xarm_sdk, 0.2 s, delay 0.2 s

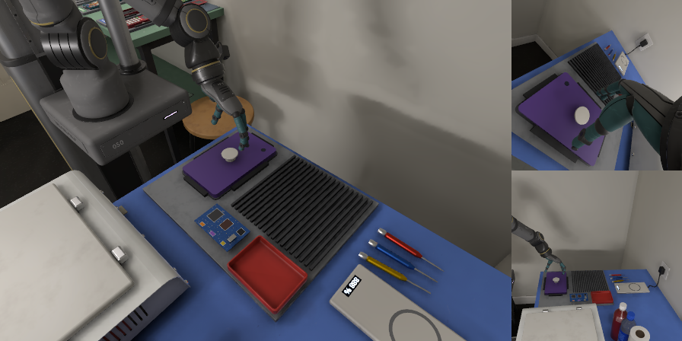R 407 113 91, -11 -8 -99, 99 -7 -10, 81, tips 13 -10 103, 18 89 104, 3 90 105. Base. Camera 807 -229 501, -48 51 -71, 75 67 -3
arm.set_servo_cartesian([406.7, 112.6, 91.1, -174.2, 5.2, 86.3])
arm.set_gripper_position(850)
arm.move_thumb(12.6, -10.3, 103.3)
arm.move_index(17.8, 89.0, 104.3)
arm.move_middle(3.4, 89.6, 105.3)
base.move(0.0, 0.0, 0.0)

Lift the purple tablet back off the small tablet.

arm.set_servo_cartesian([396.0, 114.1, 77.6, -173.4, 4.9, 91.3])
